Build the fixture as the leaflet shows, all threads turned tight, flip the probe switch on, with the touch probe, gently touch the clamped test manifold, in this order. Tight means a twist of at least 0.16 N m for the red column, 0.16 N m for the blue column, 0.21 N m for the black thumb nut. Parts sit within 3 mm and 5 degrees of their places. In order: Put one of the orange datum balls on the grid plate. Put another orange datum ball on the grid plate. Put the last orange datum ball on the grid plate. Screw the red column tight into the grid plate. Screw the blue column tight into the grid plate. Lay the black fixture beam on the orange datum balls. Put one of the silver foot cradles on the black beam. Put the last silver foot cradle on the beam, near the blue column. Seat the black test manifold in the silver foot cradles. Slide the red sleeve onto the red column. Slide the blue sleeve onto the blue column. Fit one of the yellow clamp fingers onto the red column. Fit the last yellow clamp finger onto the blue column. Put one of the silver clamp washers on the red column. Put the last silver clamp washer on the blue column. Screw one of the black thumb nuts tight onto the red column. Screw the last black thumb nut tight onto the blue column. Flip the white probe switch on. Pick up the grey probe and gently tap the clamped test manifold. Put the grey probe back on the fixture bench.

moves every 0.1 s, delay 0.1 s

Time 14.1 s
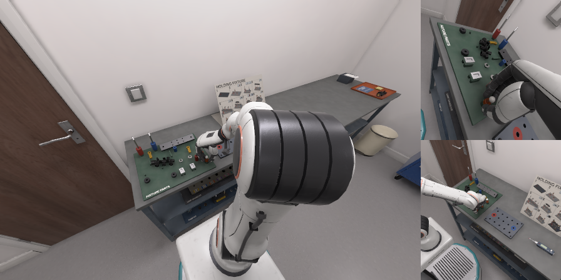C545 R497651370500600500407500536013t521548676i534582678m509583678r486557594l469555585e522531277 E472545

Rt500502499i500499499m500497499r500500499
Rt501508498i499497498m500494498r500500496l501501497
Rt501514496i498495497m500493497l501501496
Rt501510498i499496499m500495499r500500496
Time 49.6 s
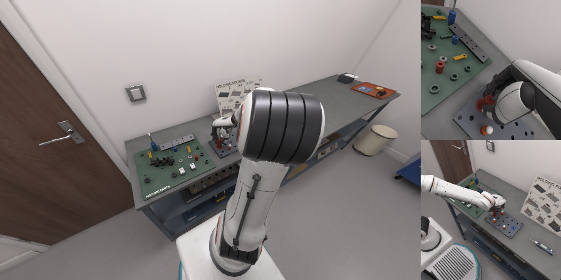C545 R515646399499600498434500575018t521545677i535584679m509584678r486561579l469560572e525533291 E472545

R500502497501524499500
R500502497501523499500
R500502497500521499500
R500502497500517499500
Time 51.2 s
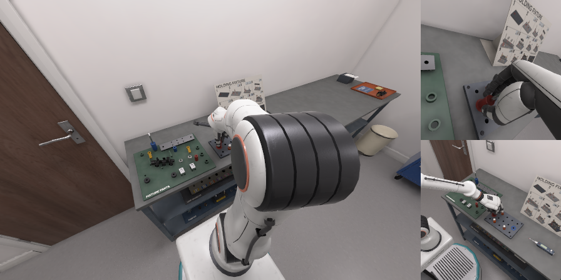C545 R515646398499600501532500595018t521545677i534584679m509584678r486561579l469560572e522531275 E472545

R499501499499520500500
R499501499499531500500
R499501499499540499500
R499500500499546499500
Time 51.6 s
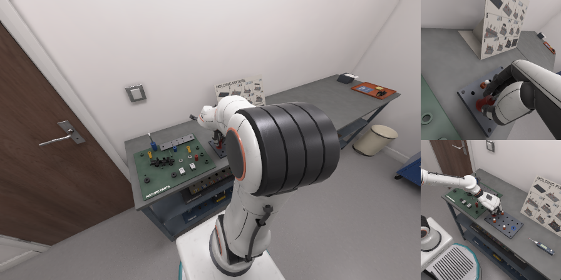C545 R515646398498600501565500576018t521545677i534584679m509584678r486561579l469560572e521531280 E472545

R499500501499549499500
R499500501499550499500
R500499501498550499500
R500499502498550500500
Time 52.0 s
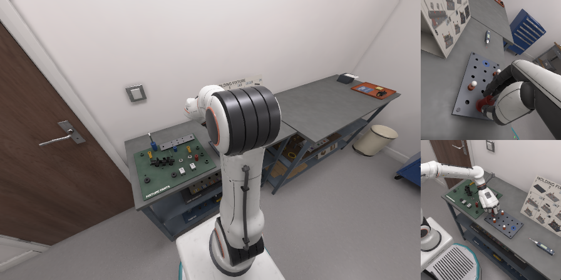C545 R515646398500600502600500503018t521545677i534584679m509584678r486561579l469560572e512536303 E472545

R500499502499550500500
R500499502499550500500
R501499502499550500500
R501499502500550500500
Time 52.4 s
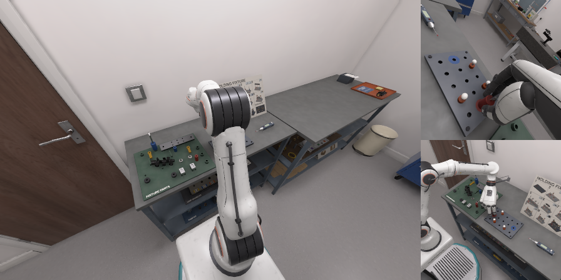C545 R515646398501600501574500433018t521545677i534584679m509584678r486561579l469560572e510546322 E472545

R501499501500549501500
R502499501500550501500
R502499501500551501500
R502500501500550501500
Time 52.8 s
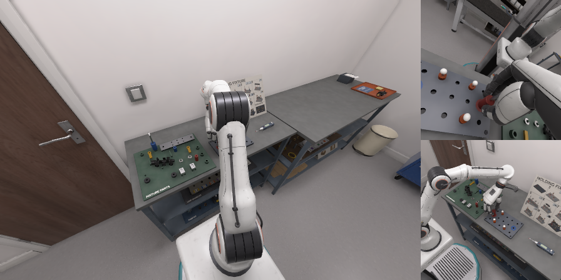C545 R515647398502600500517500401018t521545677i534584679m509584678r486561579l469560572e514552331 E472545

R502500500501546501500
R502499500501528501500
R501499500501510501500
hold
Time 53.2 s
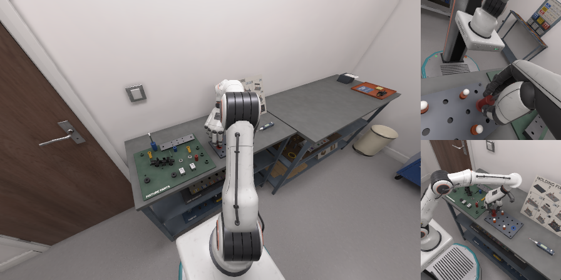C545 R515647398502600499464500407018t521545677i534584679m509584678r486561579l469560572e521553333 E472545

hold
R502500500500501501500t503519494i498487495m499492496
Rt501506499i499495499m500497499
R501500500500502500500t500499500i500501500m500501500
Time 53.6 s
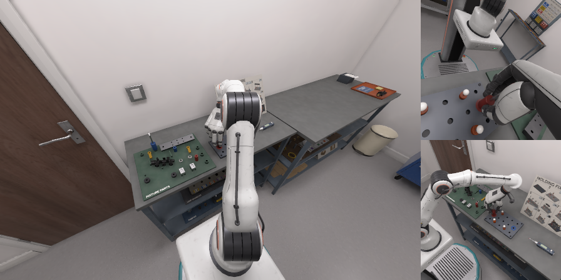C545 R515647398501600499463499407018t521545677i534584679m509585678r486561579l469560572e522553333 E472545

R501499500501498500500t500498500i499501500
R501499500501480500500t500498500i499502500m500501500
R501498499500461500500t500498500i499501500m500502500
R501498499500452500500t500495500i500506499m500505499r500499502l500499502
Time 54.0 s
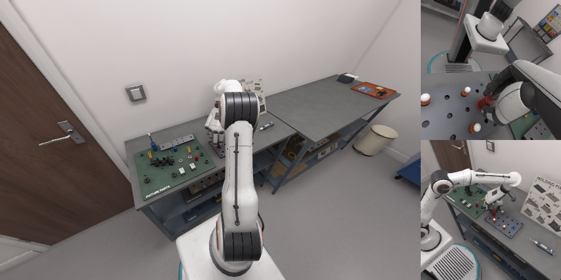C545 R515646399500600500482500402023t521543677i534588680m509587678r486561579l469560572e520553333 E472545

R501497499500451500500t501497500i500508499m500506499r500496505
R500496499500450499500i500505499m500505499r500497509l501497507
R499496499500450499500t500501500i500501499m500502500r500499506l501498504
R499497499500450499500t500501500i500498500m500499501r500500504l501498508
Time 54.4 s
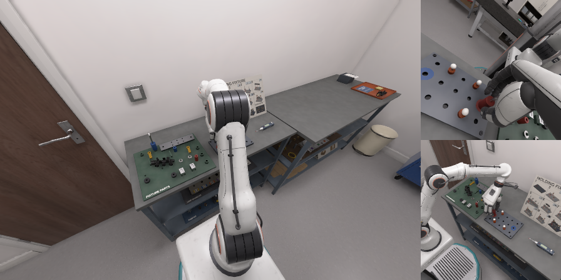C545 R515646399499600501554501416033t521540677i534594678m509593677r486557586l469557577e513550328 E472545

R500497498500451499500i500498500r500500503l501499506
R500497498500451499500m500499500l501499506
R500498499500451499500r500500503
R499499499501451499500r500500503
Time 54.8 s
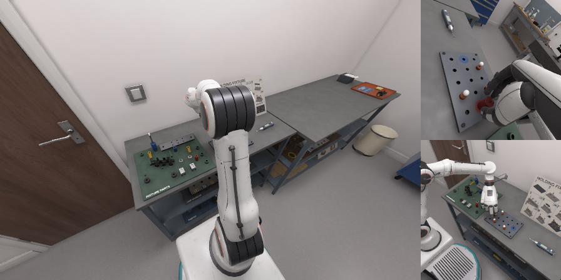C545 R515645399499600499597501476030t521541677i534592678m509592678r486557590l470555584e510541314 E472545

R499499498501451500500r500500503
R500498498501451501500
R500499498501451501500
R500499497502452500500
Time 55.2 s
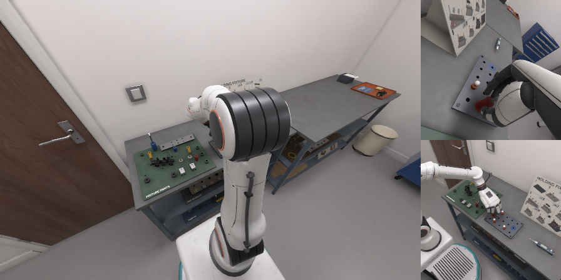C545 R515645399500600499588501548030t521541677i534592678m509592678r486557593l470555585e516534294 E472545

R499499498502454501500
R500498498502464501500
R501498499502474501500
R500499499501480501500
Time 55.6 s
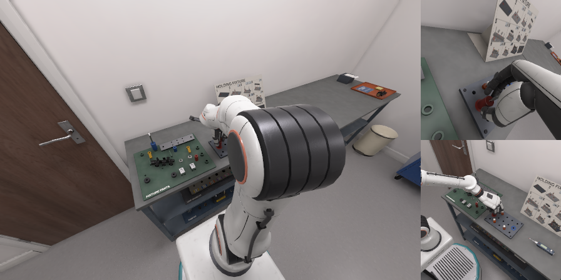C545 R515645398501600499544501590030t521541677i534592678m509592678r486557593l470555585e521531279 E472545

R500499499501481501500
R500499499501481501500
R501499499501483501500
R501499500501485501500
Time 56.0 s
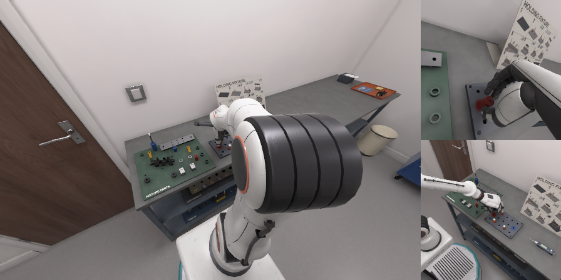C545 R515645398500600499516501599030t521541677i534592678m509592678r486557593l470555585e522531275 E472545

R501500500500486501500
R501500499500487500500
R501499500501487500500
R501499500500486501500
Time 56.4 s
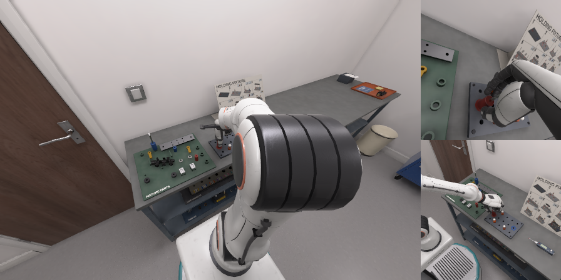C545 R515645398501600500494500600030t521541677i534592678m509592678r486557593l470555585e522531275 E472545

R501500500500486501500
R500500500500484501500
R500500499500482501500
R500499499500482501500
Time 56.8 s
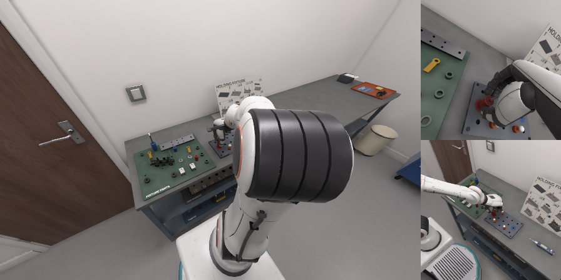C545 R515645398501600500467500594030t521541677i534592678m509592678r486557593l470555585e522531278 E472545

R500499500500482501500
R500499500500481501500
R500500500499476501500
R500500499499469501500
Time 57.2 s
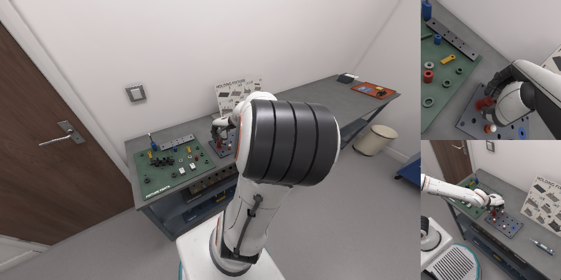C545 R515645398501600501443500582030t521541677i534592678m509592678r486557593l470555585e523532283 E472545

R501501499499464501500
R501500500499459501500
R500500500499454501500t500503500i500496500m500497500
R501501500498451501500t500505500i500494500m500495500
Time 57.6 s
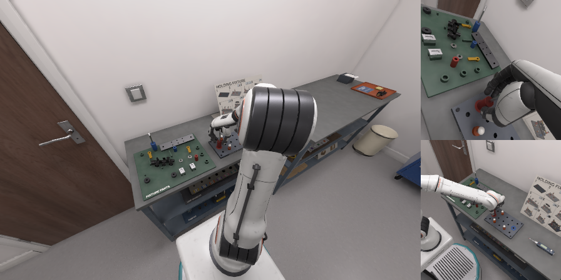C545 R515645398501600502407500537030t521541677i534592678m509592678r486557593l470555585e527534297 E472545

R501501499498454500500t500505500i500494500
R501501499498471500500t500500499i500494500m500495500
R500500499i500494500m500495500
R500500499498498500500i500499499m500495500
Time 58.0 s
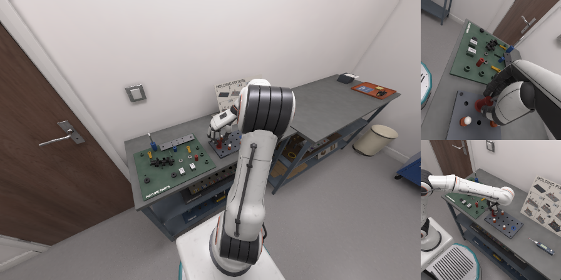C545 R515645398500600502401500484022t522543677i534586679m509586678r486557593l470555585e529540313 E472545

R500500499498502500500t500504500i499497499m500500499
R501500499499519500500t500511498i499495498m500498498r500500497l500501497
R501500499500538499500t501515497i499493498m500496498r500500496l501500496
R500499498500547499500t501512497i499494498m500496498r500500496l501501496
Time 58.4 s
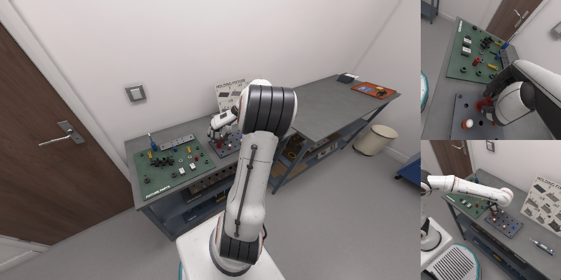C545 R515645398500600500400500503020t521544676i534585678m509586677r486557592l470556583e529540312 E472545

R500499498501549500500t502512497i498493498m499495498r500500496l501501496
R500499498502545500500t503514497i498493498m499494498r500500496l501501496
R500499498502541499500t503515496i498492498r500501496
R500499498501536499500m500494498r500501496l500501497
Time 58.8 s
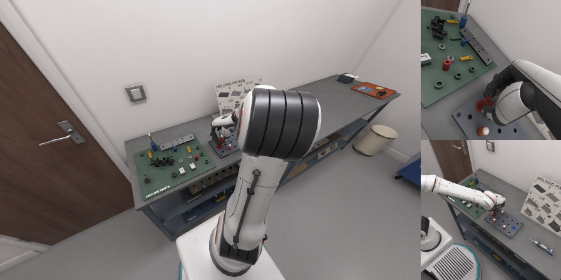C545 R515645398500600499425501567019t521545676i534584678m508585677r486557587l470557578e526533294 E472545

R500499499501528499500t503514496r500501496l500501497
R500500499502522499500
R500500498501520499500r499501497l500501497
R500500498500520499500
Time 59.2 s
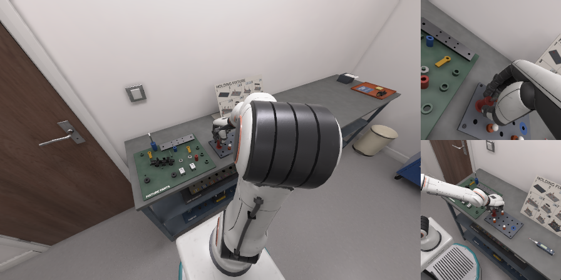C545 R515645398499600500459500591019t521545676i534584679m509585678r486558582l470558575e523532282 E472545

R500500499500518499500
R500500499501516498500r500502498l500501499
R500500499500515499500
R500500499500514499500
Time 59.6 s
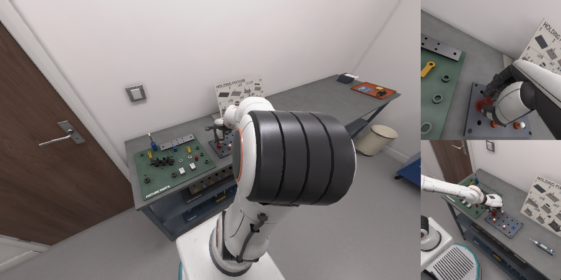C545 R515645398499600500488500599019t521545676i534584679m509585678r486560580l469560572e522531276 E472545

R500500499500513499500
R500500499500513499500
R500500499500514499500
R499500499499515499500
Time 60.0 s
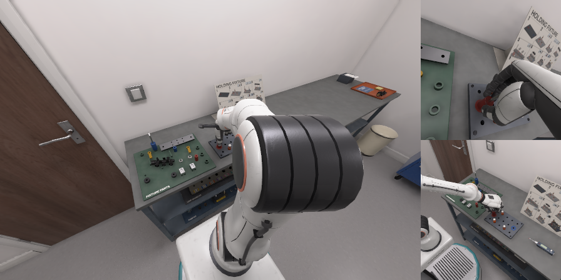C545 R515645398500600500509500600019t521545676i534584679m509585678r486560579l469560572e522531274 E472545

R500500499499517500500
R500500499499518499500
R500500499500518499500
R500500499500518499500
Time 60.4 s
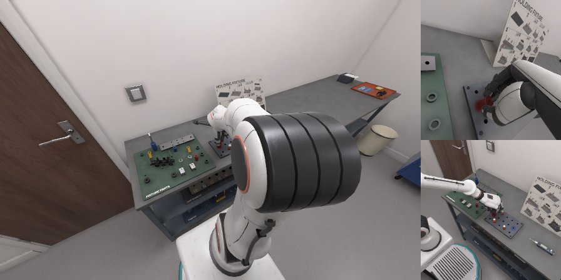C545 R515645398499600500535500594019t521545676i534584679m509585678r486560579l469560572e522531275 E472545

R500500499499521499500
R500500500499530499500
R500500500499539499500
R500499500499545499500
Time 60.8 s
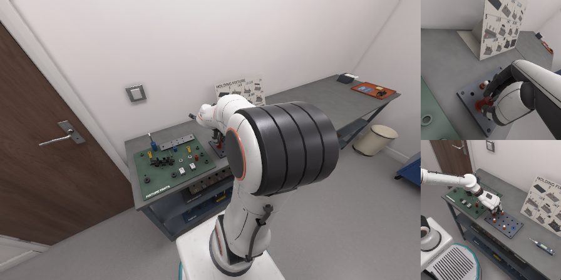C545 R515645399499600501566500575019t521545676i534584679m509585678r486560579l469560572e521531280 E472545

R500499500498548499500
R500499500498549499500
R501499500498549500500
R501499500498549500500
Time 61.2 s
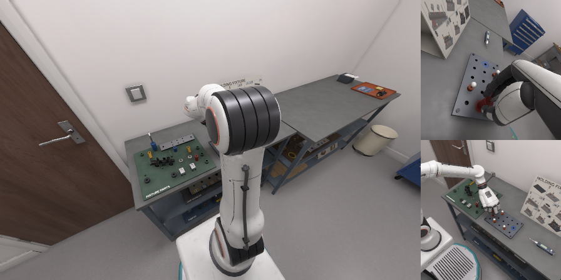C545 R515645398500600501600500503019t521544676i534584679m509585678r486560579l469560572e512536303 E472545

R500499500498549500500
R500498500499549500500
R501498500499550501500t504515496i499492497r499501500
R501499500499550501500
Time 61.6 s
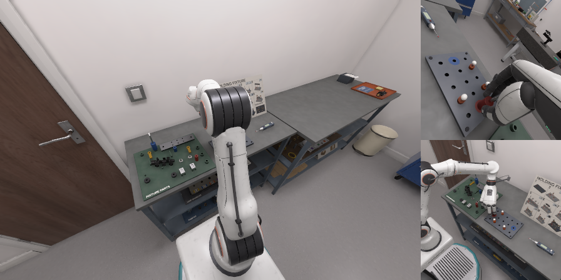C545 R515645398501600501581500441019t521544676i534584679m509585678r486560579l469560572e510543317 E472545

R501499500499549501500
R501499500500549501500
R501499500500549502500
R501499499500549502500
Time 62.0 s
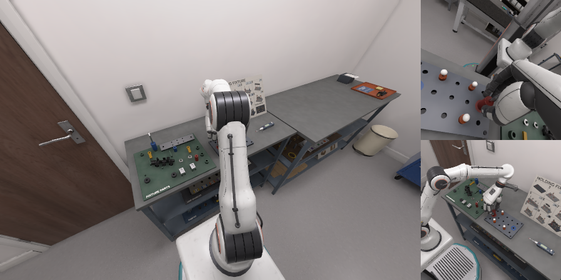C545 R515645398502600500509500400019t521545676i534584678m509585678r485561580l469560572e516552332 E472545

R501498499500547502500
R501498499500531502500
R501498499501511502500
hold
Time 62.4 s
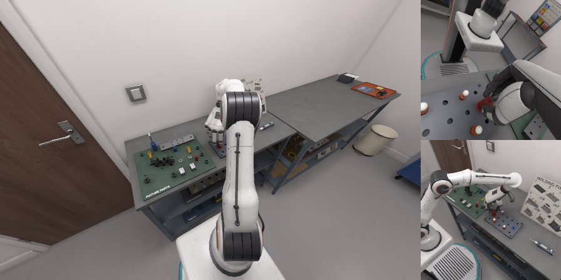C545 R515645398501600499464499407019t521545676i534584678m509585678r485561580l469560572e521553332 E472545

hold
R500498499500501501500t504511497i498493498m500495498
Rt501504499i499498499m500498499
R500499499501501501500t500499500i500501500m500501500
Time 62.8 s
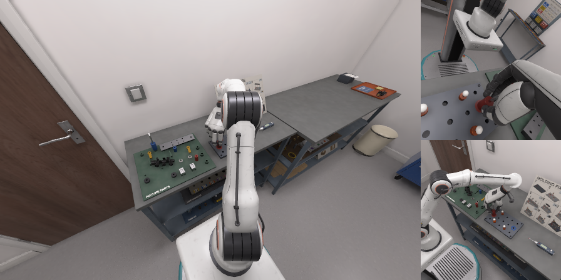C545 R515645398501600499463500407019t522544676i534584678m509585678r485561580l469560572e522552332 E472545

R500499499501498501500t500499500i500501500
R501498500500480500500t500498500i500502500m500502500
R500499500500461500500t500498500i500502500m500502500
R499499500500452500500t500496500i500504500m500504500
